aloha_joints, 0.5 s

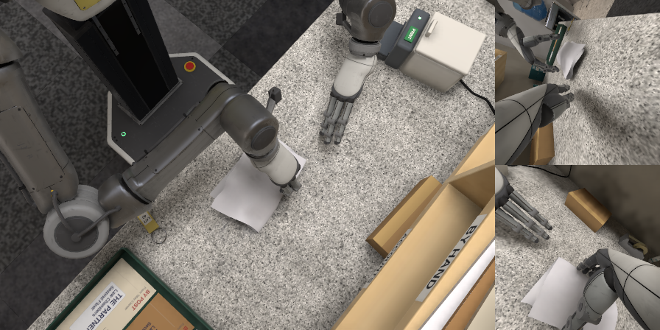R joints 42 31 -64 118 33 -96 77, 519 -47 76, -30 -2 -95, 95 6 -31, 104, tips 9 -10 133, 25 111 135, 6 113 135, -11 113 131. L joints 60 64 -105 108 0 -12 28, 576 201 37, 48 7 -87, -5 100 6, 38, tips 31 -105 101, 28 -152 108, 5 -165 110, -19 -157 105. Torso joints 851. Camera 623 -233 953, -15 17 -97, 75 66 -1
[1.040, 1.117, -1.830, 1.892, -0.005, -0.217, 0.496, 0.36, 0.031, -0.105, 0.101, 0.028, -0.152, 0.108, 0.005, -0.165, 0.110, -0.019, -0.157, 0.105, 0.741, 0.542, -1.110, 2.051, 0.581, -1.674, 1.337, 1.00, 0.009, -0.010, 0.133, 0.025, 0.111, 0.135, 0.006, 0.113, 0.135, -0.011, 0.113, 0.131, 0.851]

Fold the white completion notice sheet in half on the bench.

[1.033, 1.124, -1.826, 1.904, -0.012, -0.225, 0.495, 0.37, 0.030, -0.105, 0.101, 0.029, -0.155, 0.105, 0.005, -0.166, 0.110, -0.019, -0.157, 0.105, 0.723, 0.543, -1.131, 2.023, 0.556, -1.636, 1.330, 1.00, 0.009, -0.010, 0.133, 0.025, 0.112, 0.135, 0.007, 0.114, 0.135, -0.011, 0.112, 0.131, 0.850]
